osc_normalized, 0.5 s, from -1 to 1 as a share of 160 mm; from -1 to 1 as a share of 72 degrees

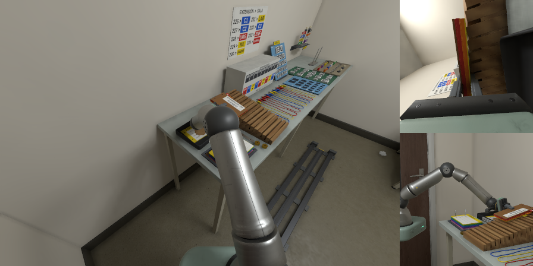R 789 5 108, 71 -71 0, 15 14 -98, 17. Base. Head 0 42. Camera 16 150 588, 74 0 -67, 0 -100 0

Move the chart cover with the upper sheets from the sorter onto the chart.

[-0.009, -0.004, 0.050, 0.000, 0.002, 0.003, 1.00, 0.000, 0.000, 0.000, 0.000, 0.000]
